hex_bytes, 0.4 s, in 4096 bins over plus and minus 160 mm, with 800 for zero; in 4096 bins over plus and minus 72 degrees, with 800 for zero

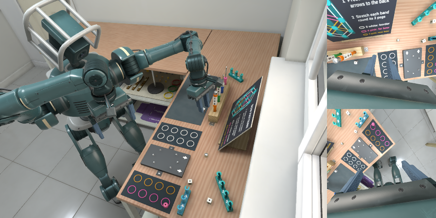R -225 537 503, 0 100 0, -81 0 -59, 110. L 82 684 699, 13 98 -12, -71 0 -71, 30. Base. Camera 1638, -9 69 72, 99 13 0

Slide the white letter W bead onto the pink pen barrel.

80080080080080080000093EC7C9408467A463DB9B800800800
